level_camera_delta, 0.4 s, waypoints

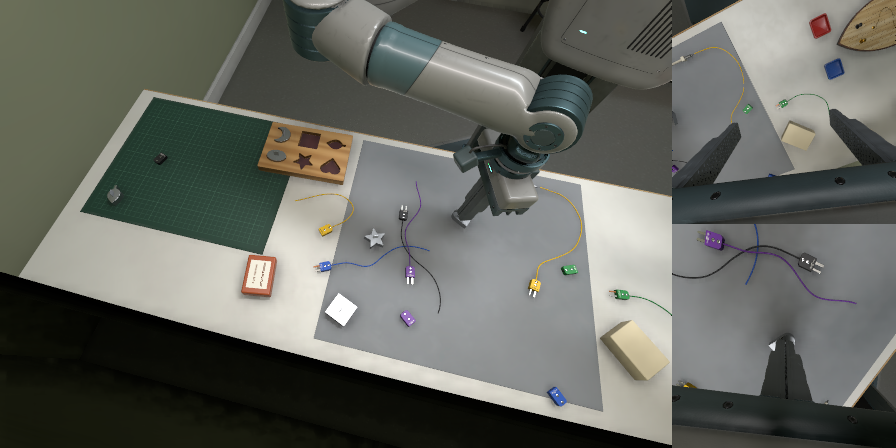R 265 550 284, 0 100 0, -7 0 100, 0. L 540 389 142, 0 100 0, 88 0 -48, 128. Base. Camera 1359, 2 91 42, 100 -3 0

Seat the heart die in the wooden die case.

R500465500500500500499 L500500500500500500500
